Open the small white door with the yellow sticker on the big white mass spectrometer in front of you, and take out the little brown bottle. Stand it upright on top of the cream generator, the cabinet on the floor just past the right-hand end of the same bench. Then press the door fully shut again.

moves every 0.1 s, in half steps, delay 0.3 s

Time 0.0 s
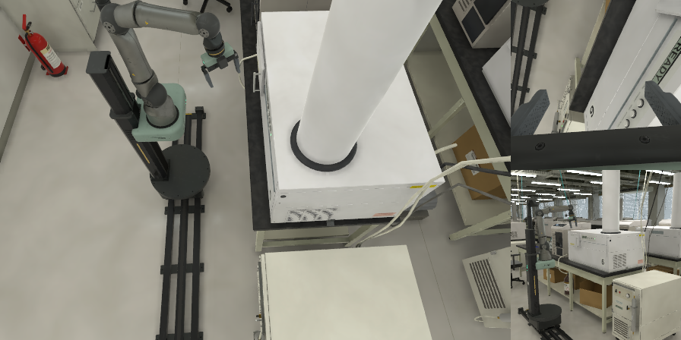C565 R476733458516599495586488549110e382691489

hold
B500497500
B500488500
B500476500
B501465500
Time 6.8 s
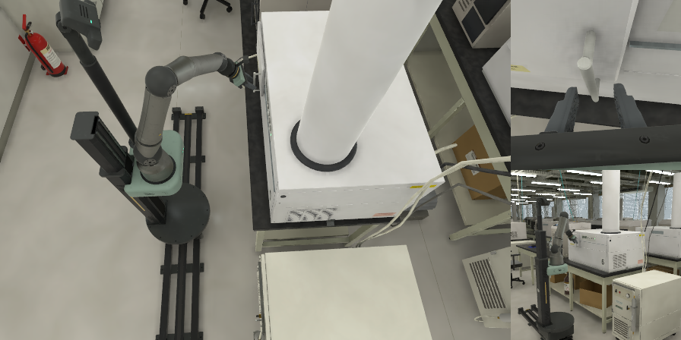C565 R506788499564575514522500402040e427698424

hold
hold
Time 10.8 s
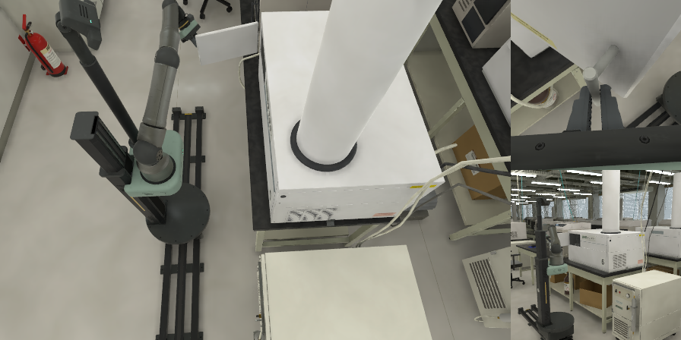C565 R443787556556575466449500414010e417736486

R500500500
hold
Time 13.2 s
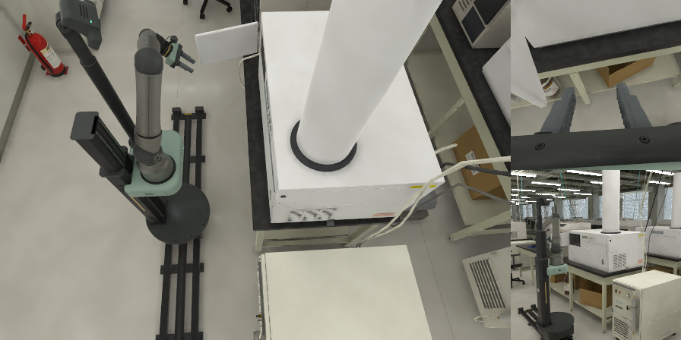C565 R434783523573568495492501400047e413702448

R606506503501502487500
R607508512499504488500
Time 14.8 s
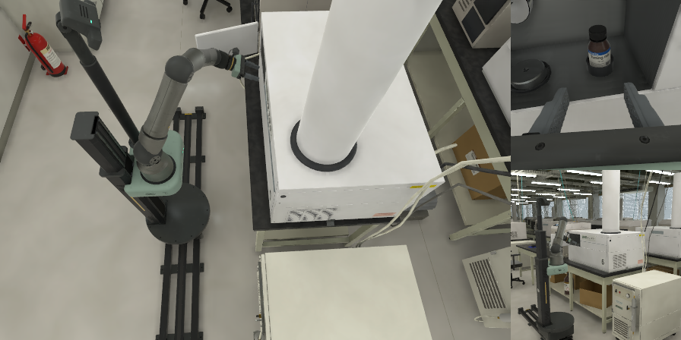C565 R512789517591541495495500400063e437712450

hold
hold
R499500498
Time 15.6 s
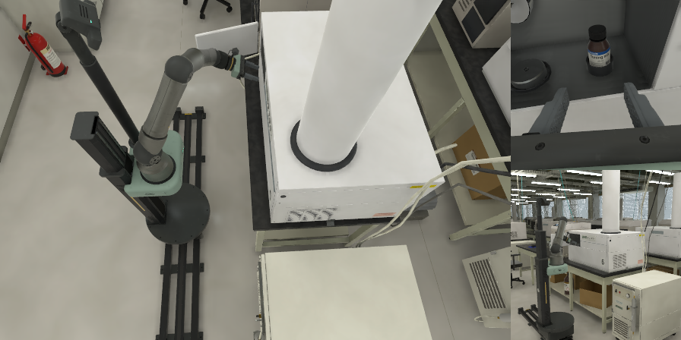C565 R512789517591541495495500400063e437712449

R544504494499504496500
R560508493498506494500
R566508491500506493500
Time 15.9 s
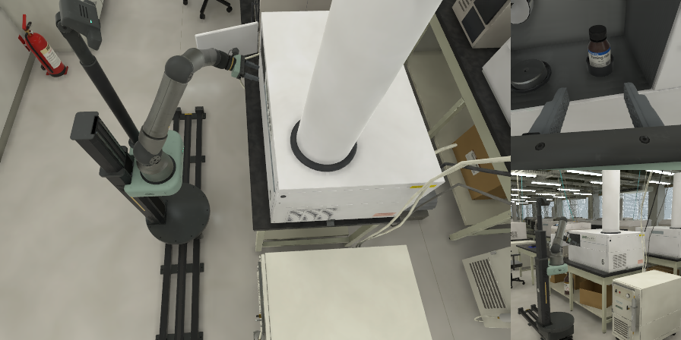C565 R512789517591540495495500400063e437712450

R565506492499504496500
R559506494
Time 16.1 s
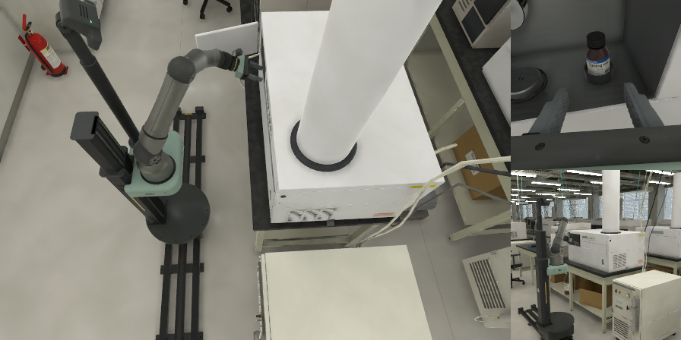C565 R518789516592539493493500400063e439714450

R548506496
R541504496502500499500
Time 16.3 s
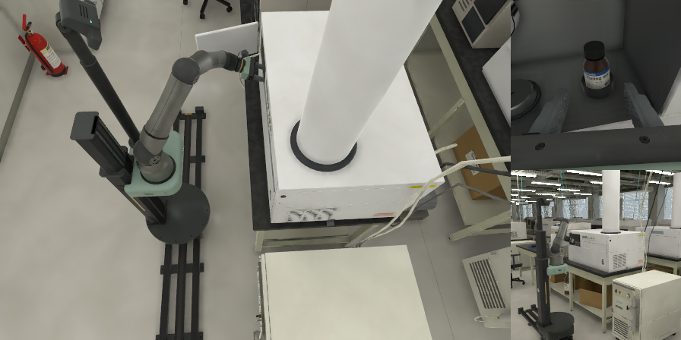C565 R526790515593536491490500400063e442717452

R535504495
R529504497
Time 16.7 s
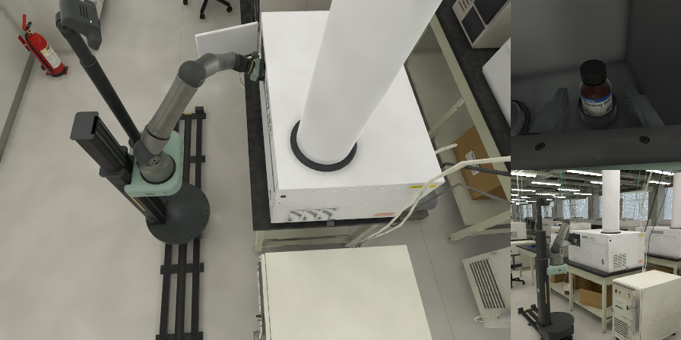C565 R535791514593536490490500401063e447720452

hold
hold
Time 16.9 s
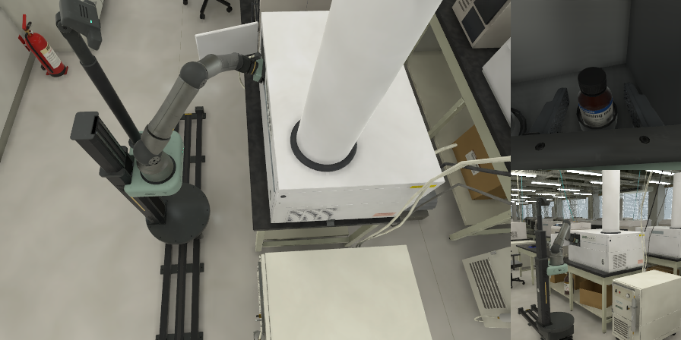C565 R539792513593536490490500401063e448722452

R500500500500500500460
R500500500500500500460
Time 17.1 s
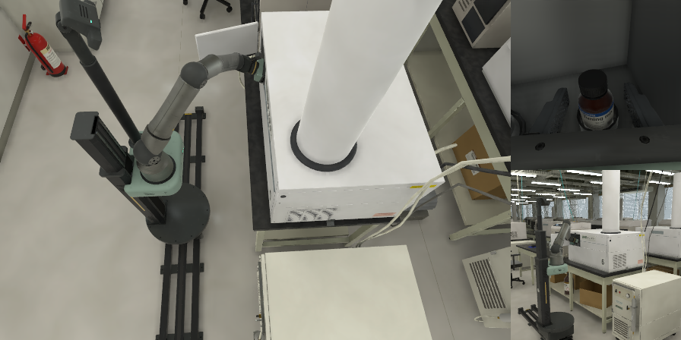C565 R539792514593536491490500401063e448722452

R500500500500500500460
R500500500500500500490
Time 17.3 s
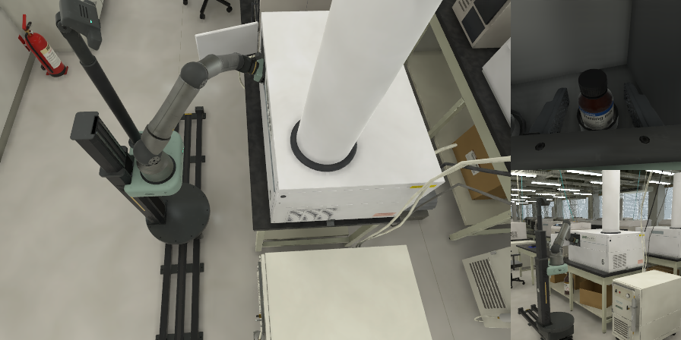C565 R539792514593536491490500401063e448722452

R500500500500500500490
R500488500500500500490
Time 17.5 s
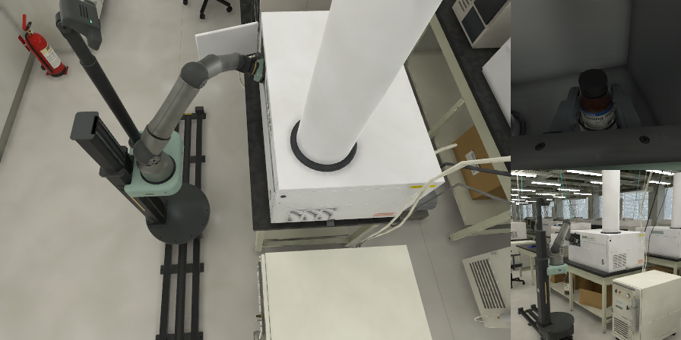C565 R539792514593536491490500401034e448722452

R500472500
R500464500
R500466500
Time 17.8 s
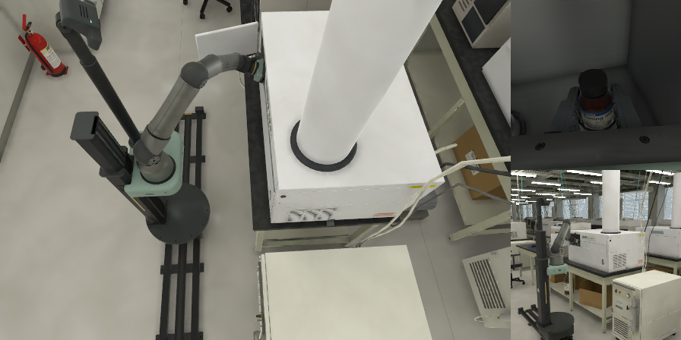C565 R539792514593536491490500401034e448722452

R500478500
hold
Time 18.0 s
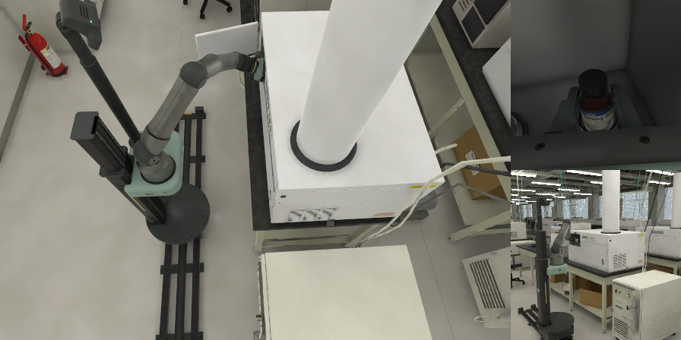C565 R539789514593536491490500401034e448721451

R500500500
hold
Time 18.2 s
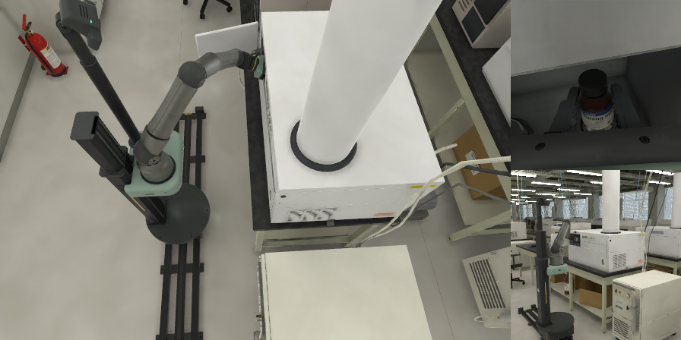C565 R539785514593536491490500401034e447719450

R497500499
R478500503
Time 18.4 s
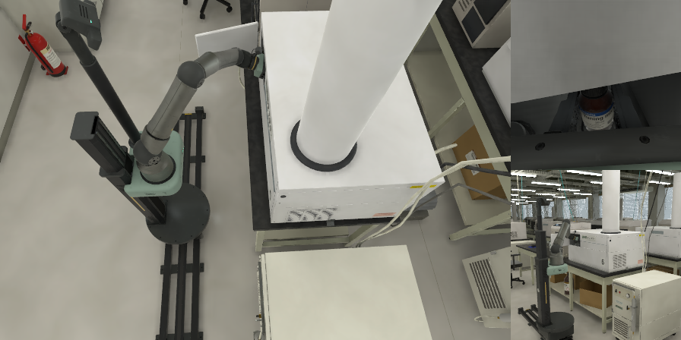C565 R539784514593536491490500401034e446719450

R452500504
R434498506
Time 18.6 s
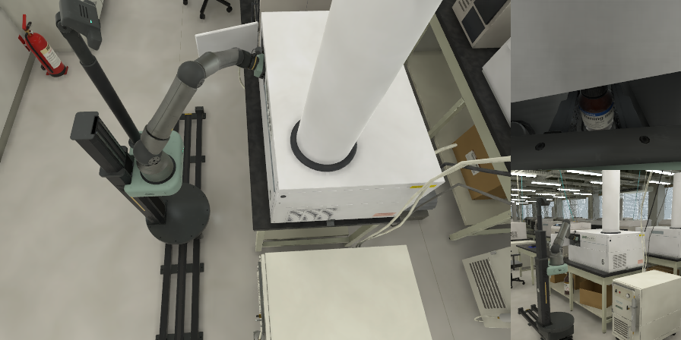C565 R539784514593536491490500401034e446719450

R428500505
R421500505
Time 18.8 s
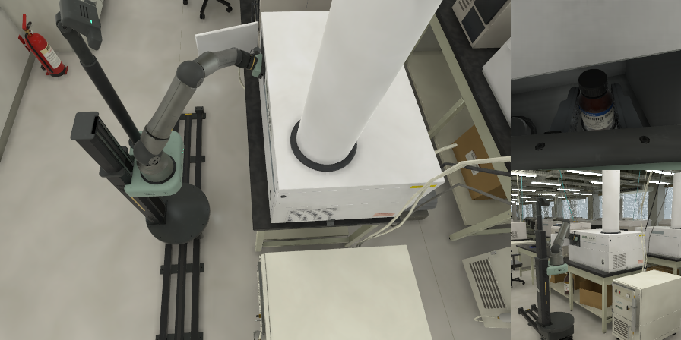C565 R536784514593536491490500401034e445718450

R414500505
R422504488500504500500
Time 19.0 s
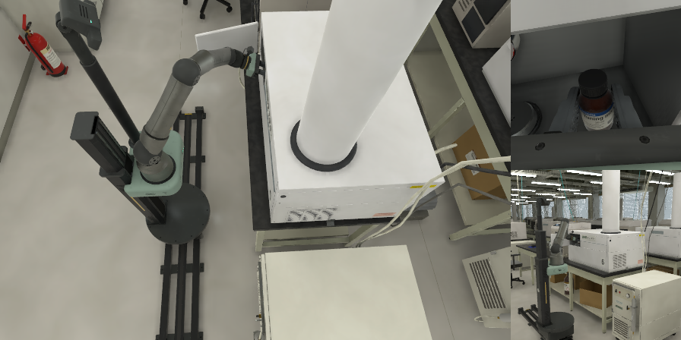C565 R528784515593536491490500400034e442716450

R436512466500508500500
R461520435500514500500
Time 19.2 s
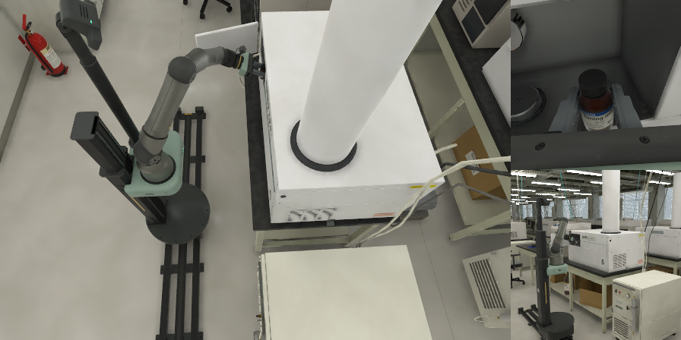C565 R519784516593536491490500400034e439714450

R484526409498520501500
R500530393498522501500
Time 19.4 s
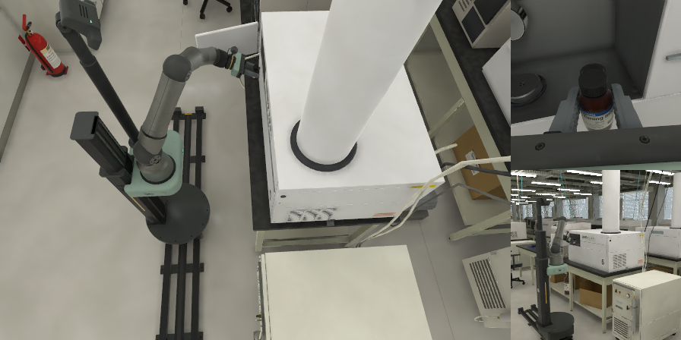C565 R511785514593536489488501401034e435712450

R503532391500522500500
R502532392500522500500
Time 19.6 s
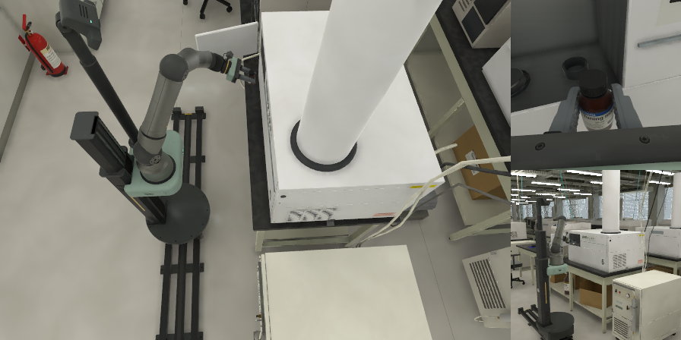C565 R507787506592536484483500402034e433709449

R502532392500522500500
R502530390500520500500
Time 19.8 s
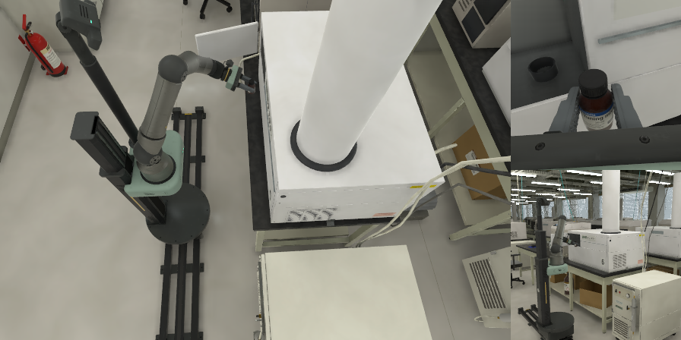C565 R507791494590536476475500403034e432708446

R502530392500520500500
R502530392500522500500
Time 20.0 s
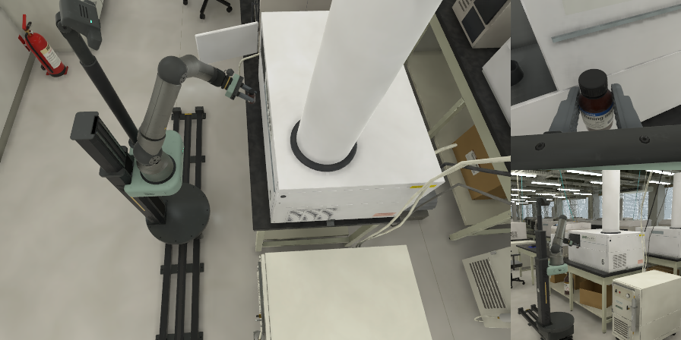C565 R507794482588536469467500406034e433707443

R502530392500522500500e518500476
R502530392500520500500
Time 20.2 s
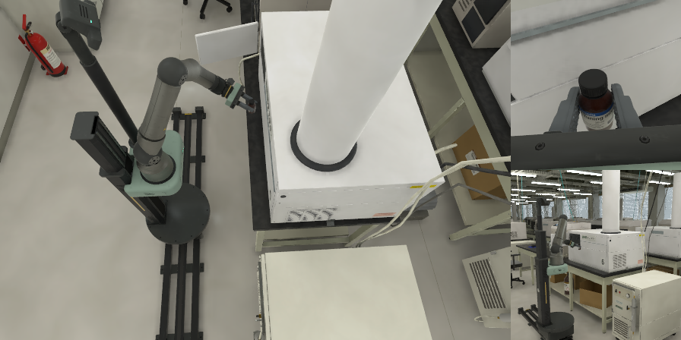C565 R507798470586536463460500408034e433706441

R502530392500518500500
R500528393498516501500
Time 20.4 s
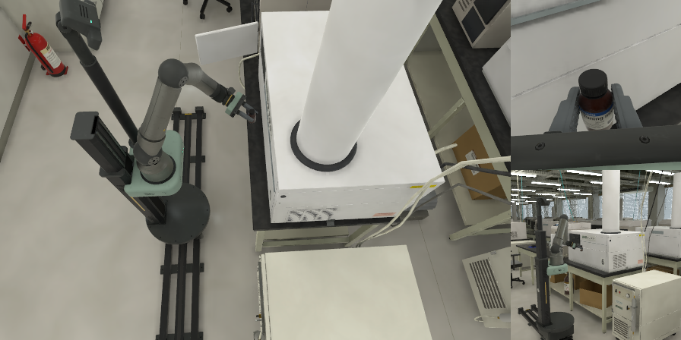C565 R507801458582536456452500412034e434706439

R502526392498516501500
R503526394500516500500
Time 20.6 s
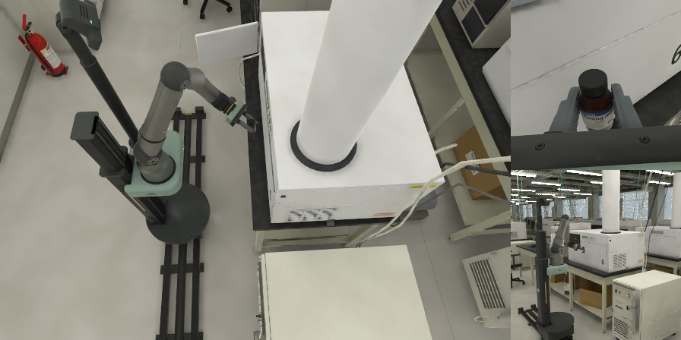C565 R507804449580535451448500415034e436706436

R503526394500514500500
R503524394500512500500
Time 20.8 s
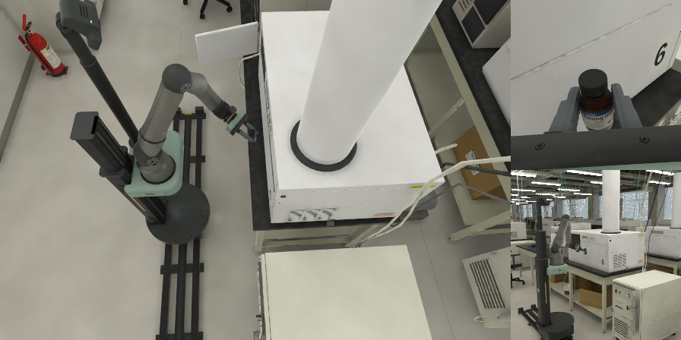C565 R507807434576535445441500419034e438706434

R502524392500510500500
R503524394500510500500
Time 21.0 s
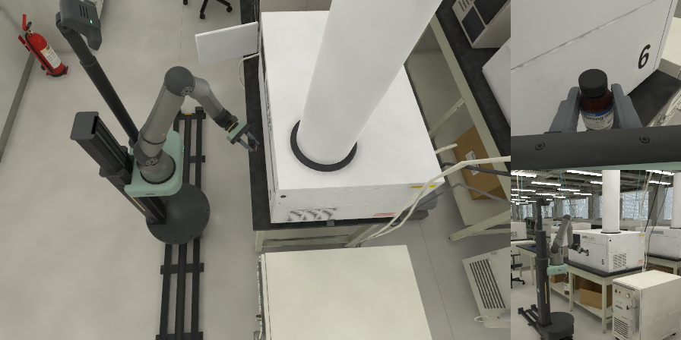C565 R507810422572535441437500423034e440706431

R503524394500508500500
R506522395500508500500
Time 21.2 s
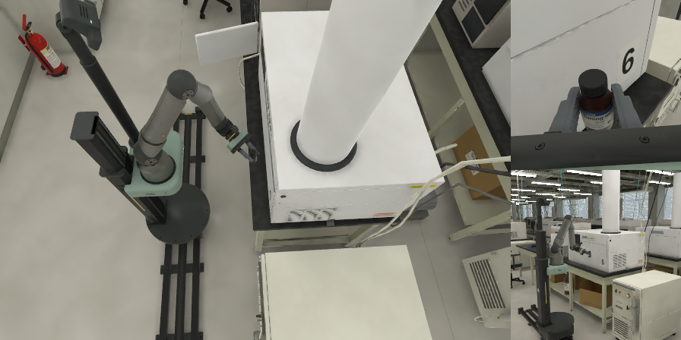C565 R507813410570535438433500425034e442707428

R504520393500508500500
R506520395500506500500e530514448
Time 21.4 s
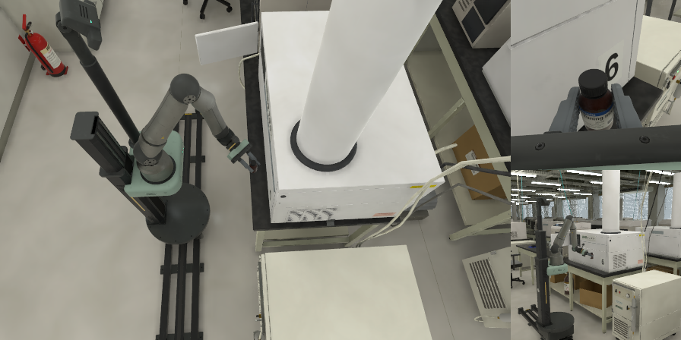C565 R507816398567535435431500428034e445708424

R506522395500506500500
R507522393
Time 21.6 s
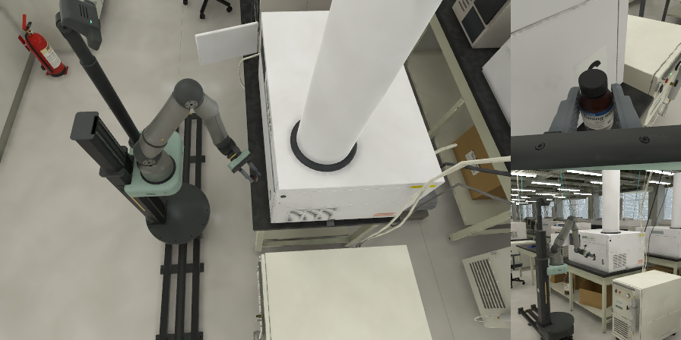C565 R507818386565535433429500430034e448709420

R509522397
R514522396500498500500
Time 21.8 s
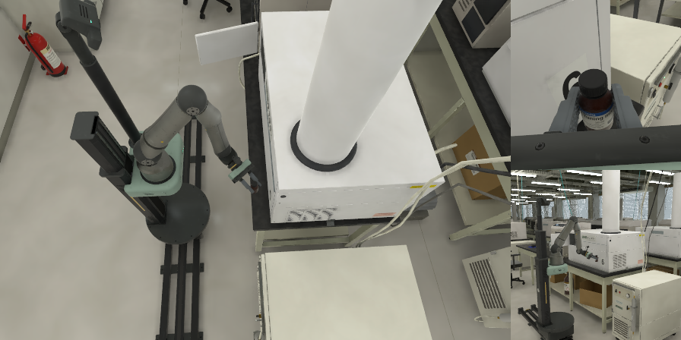C565 R508821374564535432427500432034e451711415

R518524398500496500500
R523526399500494500500
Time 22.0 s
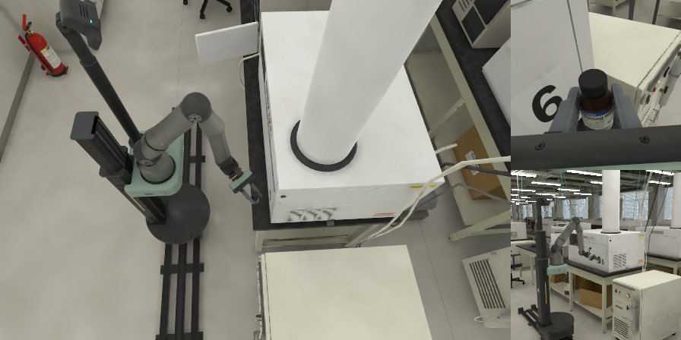C565 R508823363563535431426500433034e454713409

R527526402500490500500
R531526404500486500500
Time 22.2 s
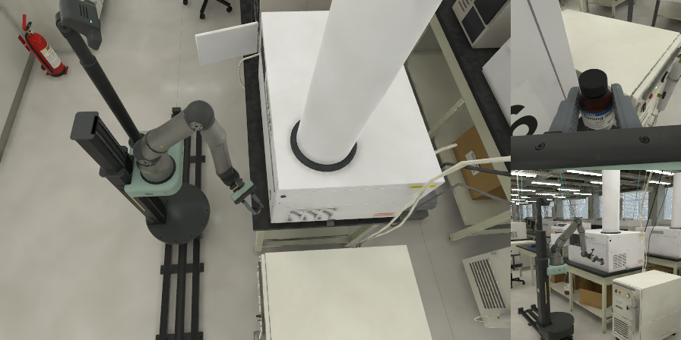C565 R509825354564535431427500432034e457716403

R534526404500482500500
R539528408500480500500e504538417
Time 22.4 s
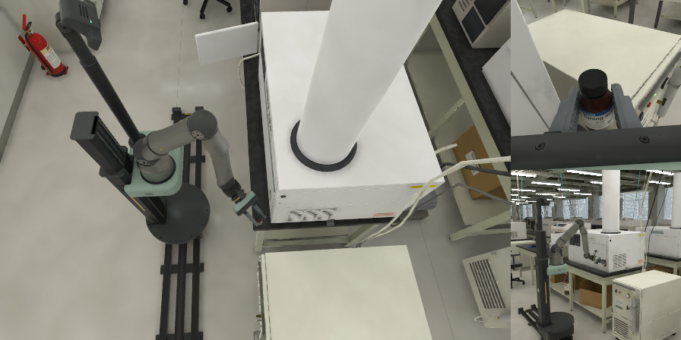C565 R512829340566535433429500430034e460719396

R543528410500478500500
R546528411500474500500
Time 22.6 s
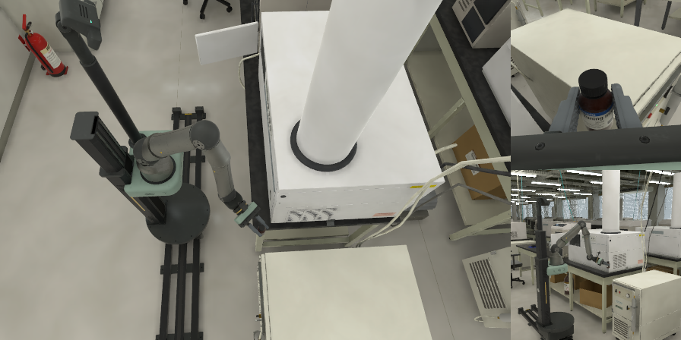C565 R516832329569535437433500426034e462723388

R550530413500472500500
R551530415500472500500
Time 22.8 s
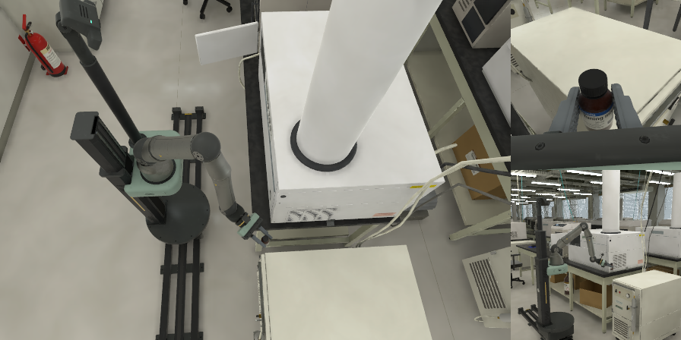C565 R520835319574536443439500421034e462727379

R550528417500472500500
R549528419500472500500
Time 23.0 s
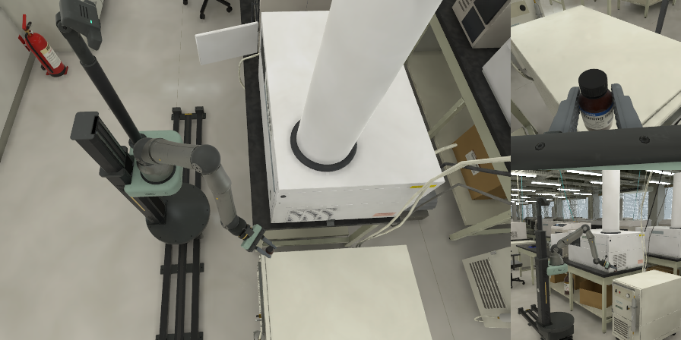C565 R525839308579536450447500415034e462732370

R546532422500474500500
R538544442502482499500
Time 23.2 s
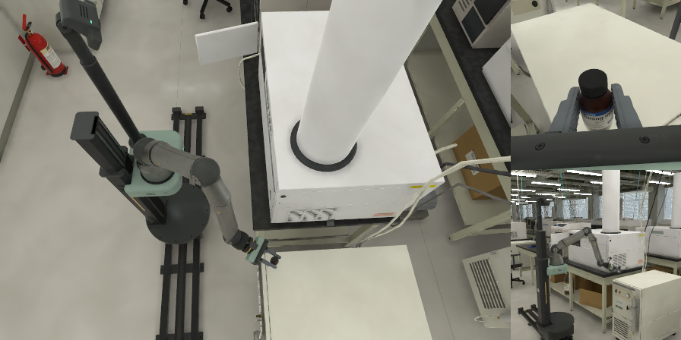C565 R529841301583536457454500411034e461739361

R529556468502490499500
R519552489
